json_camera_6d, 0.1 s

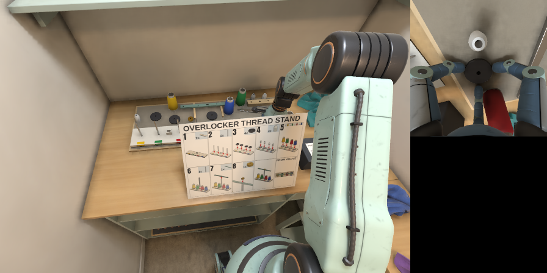R 299 -40 870, 0 53 85, 63 -66 41, 55, tips 0 -36 138, 31 18 138, -31 18 137. Base. Camera 707, 0 -58 -81
{"arm": {"position": [0.299, -0.040, 0.870], "rotation": [-0.775, -0.534, 0.337, 0.632, -0.659, 0.408], "gripper": 0.055, "thumb": [0.000, -0.036, 0.138], "index": [0.031, 0.018, 0.138], "middle": [-0.031, 0.018, 0.137]}, "base": [0.000, 0.000, 0.000]}

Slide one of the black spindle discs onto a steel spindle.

{"arm": {"position": [0.299, -0.036, 0.876], "rotation": [-0.775, -0.528, 0.347, 0.631, -0.659, 0.409], "gripper": 0.056, "thumb": [0.000, -0.036, 0.138], "index": [0.031, 0.018, 0.138], "middle": [-0.031, 0.018, 0.137]}, "base": [0.000, 0.000, 0.000]}
